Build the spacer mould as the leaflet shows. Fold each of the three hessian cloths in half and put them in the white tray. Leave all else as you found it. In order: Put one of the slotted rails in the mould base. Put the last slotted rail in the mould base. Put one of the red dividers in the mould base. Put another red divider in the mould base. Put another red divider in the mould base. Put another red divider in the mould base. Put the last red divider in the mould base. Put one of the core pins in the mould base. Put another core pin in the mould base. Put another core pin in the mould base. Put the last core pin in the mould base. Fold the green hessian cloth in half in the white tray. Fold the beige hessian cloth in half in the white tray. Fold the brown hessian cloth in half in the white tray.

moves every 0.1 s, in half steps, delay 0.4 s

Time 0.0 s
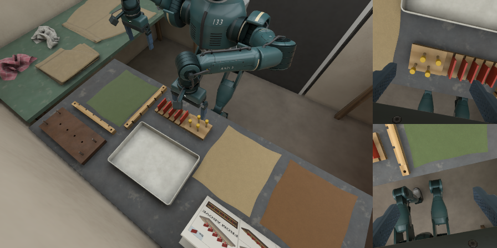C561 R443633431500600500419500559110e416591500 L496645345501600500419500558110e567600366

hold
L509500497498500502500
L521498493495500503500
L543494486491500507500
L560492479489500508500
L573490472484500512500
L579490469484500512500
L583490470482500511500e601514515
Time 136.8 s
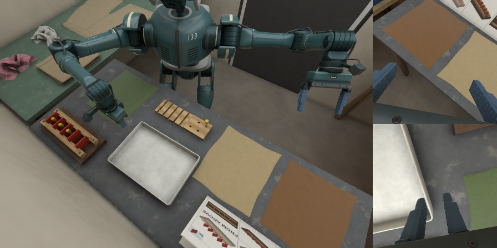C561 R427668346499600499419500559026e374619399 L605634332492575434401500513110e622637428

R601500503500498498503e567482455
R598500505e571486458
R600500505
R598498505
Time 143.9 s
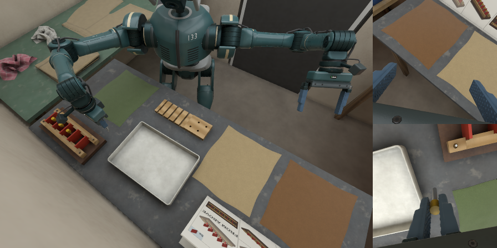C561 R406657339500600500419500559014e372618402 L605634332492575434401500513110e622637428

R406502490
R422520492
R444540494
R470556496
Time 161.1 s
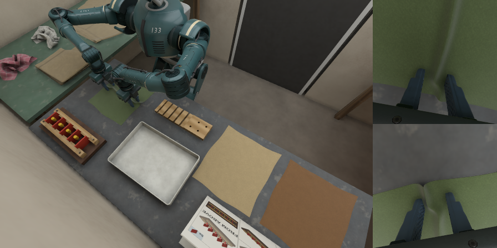C561 R384693421500600500559500581029e337628479 L424694392500600500558500581031e485617354

R500506500500500500493 L500508498500500500492
R500506502500500500495 L500506498500500500494
hold
R500508502
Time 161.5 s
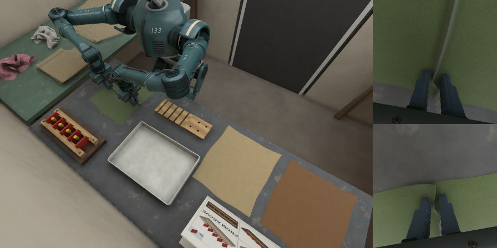C561 R384693420500600500559500581011e337628478 L424694392500600500558500581012e485617354

L500508498
hold
hold
L500506498
hold
hold
R499506504 L500508498
hold
R500508502
L500506498
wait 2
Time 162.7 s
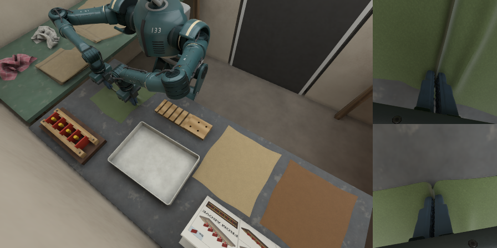C561 R384693420499600499559501581003e337628478 L424694392500600500558500581005e485617354

L500508498
hold
hold
hold
L500506498
hold
hold
R500506502 L500508498
hold
R500508502
L500506498
hold
hold
L500508498
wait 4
L500506498
hold
hold
R500506502 L500508498
hold
R500508502
L500506498
hold
hold
L500508498
hold
hold
hold
R500502502 L500502498
R500494502 L500494498
R500484502 L500484498
R500474500 L500474500500500500495
R498468500 L500468502
R498466500 L498466500
R498466500 L500466500
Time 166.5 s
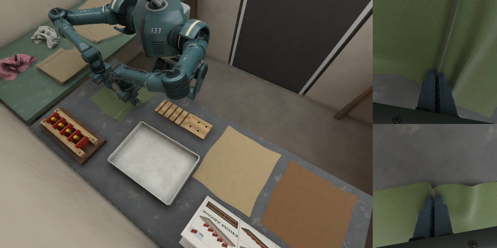C561 R384692421500600500559500581003e337628478 L424692391500600500558500581003e486616354

R500464500 L500464500
R500466500 L500466500
R500466500 L500466500
R500466500502500498500 L500466500
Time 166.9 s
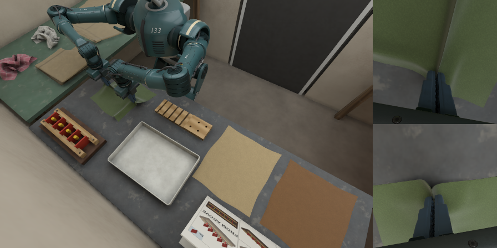C561 R383685421500600500559500581003e337625479 L424685391500600500558500581002e487613354

R498466500 L500466500e507478505
R498466498 L500464500
R500466500 L500464500
R500464500 L500466500
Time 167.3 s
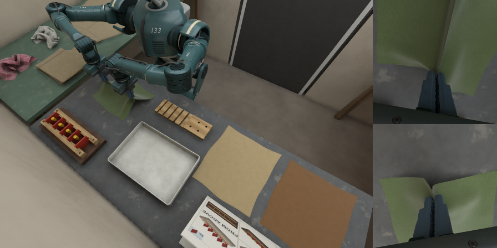C561 R384678421500600500559500581003e337622480 L424679391500600500558500581002e488611355

R500464500e504478503 L500466500
R500466500 L500466500
R500466498 L500466500
R498466498 L500466500
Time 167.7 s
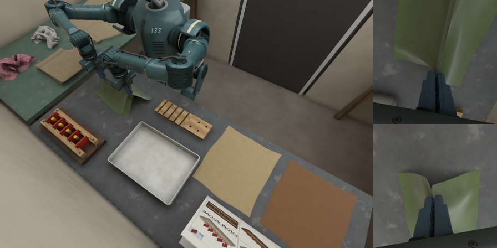C561 R383671421501600501559499581003e338620480 L424672391500600500558500581002e489607356

R498466500 L500464500
R500466500 L500464500
R500466500 L500466500
R500466500 L500466500e505480507
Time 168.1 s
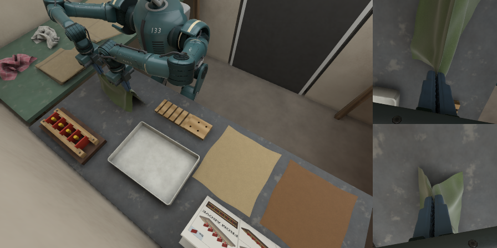C561 R383663420501600501559499581003e339615480 L424664391500600500558500581002e490603357

R500466500 L500466500e505480509
R500470500 L500470500e505484507
R500474500 L500474500
R498480500 L500480500
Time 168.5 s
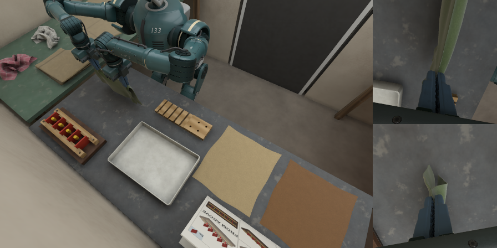C561 R383656420501600501559499581003e339613480 L424657391500600500558500581002e491601358

R500488500 L500488500
R500494500
L500498500
hold
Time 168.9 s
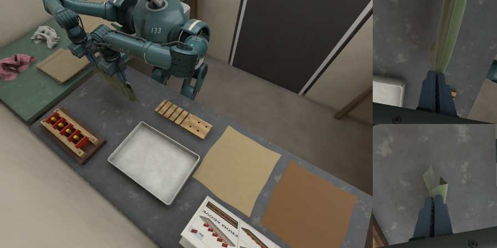C561 R383650420501600501559499581003e340610480 L424651391500600500558500581002e492598359

hold
hold
hold
hold
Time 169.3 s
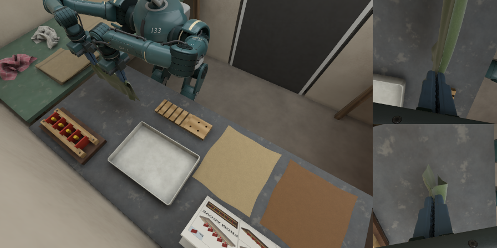C561 R383649420501600501559499581003e340609480 L424650391500600500558500581002e492597360

hold
hold
hold
hold
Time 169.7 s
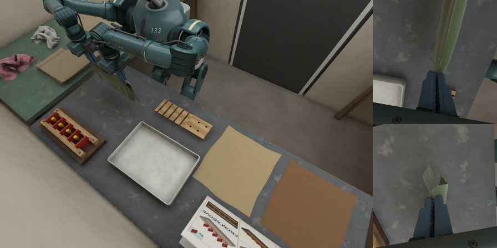C561 R383649420501600501559499581003e340609480 L424650391500600500558500581002e492597360

hold
hold
hold
hold
